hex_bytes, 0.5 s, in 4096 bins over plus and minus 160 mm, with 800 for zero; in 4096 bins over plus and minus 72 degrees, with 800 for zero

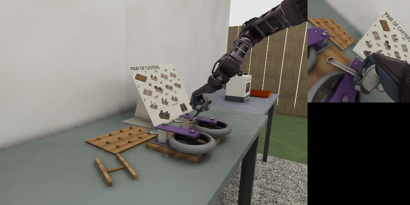R 181 207 811, -2 100 -3, -80 1 60, 4, tips 14 26 91, 15 47 92, 5 37 53, -8 34 48, -18 34 44. Base. Camera 307, 0 21 98, 100 -1 0

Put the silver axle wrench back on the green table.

8088087ED800800800FFF80080080080080080080080C7F67FA80C7F17FC8107F2800800800
